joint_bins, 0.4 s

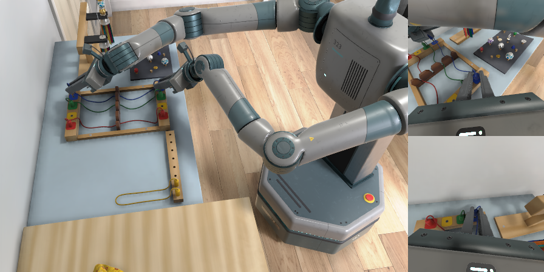R joints 77 38 -64 72 -154 82 67, 883 -478 832, 61 -50 -61, -63 -77 0, 13. L joints 76 -10 -75 84 -130 61 31, 606 -367 808, 36 -67 -65, -88 -47 0, 21. Torso joints 478. Base. Camera 981 554 1723, -33 -54 -77, -86 51 1

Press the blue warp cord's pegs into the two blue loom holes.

125 130 128 130 128 126 129 0 128 128 128 128 128 128 128 41 128 128 128 128
